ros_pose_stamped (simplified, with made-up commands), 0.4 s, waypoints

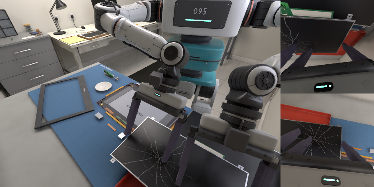R 601 -58 76, 49 -13 -86, -29 -96 -3, 128. L 667 121 75, 59 -7 -81, 8 100 -3, 128. Base. Camera 824 28 443, -73 -32 -61, -38 92 -2
right_pose: {position: {x: 0.6009, y: -0.0583, z: 0.0755}, orientation: {x: 0.953, y: -0.147, z: 0.264, w: 0.028}}
right_gripper: {position: 0.1280}
left_pose: {position: {x: 0.6668, y: 0.1213, z: 0.0755}, orientation: {x: 0.033, y: 0.950, z: -0.026, w: 0.309}}
left_gripper: {position: 0.1280}
base: {forward: 0.0000, left: 0.0000, turn_left: 0.000}

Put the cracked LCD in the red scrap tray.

right_pose: {position: {x: 0.6568, y: -0.0150, z: 0.0761}, orientation: {x: 0.948, y: -0.162, z: 0.273, w: 0.020}}
left_pose: {position: {x: 0.7262, y: 0.1466, z: 0.0759}, orientation: {x: 0.050, y: 0.948, z: -0.040, w: 0.311}}
left_gripper: {position: 0.1278}
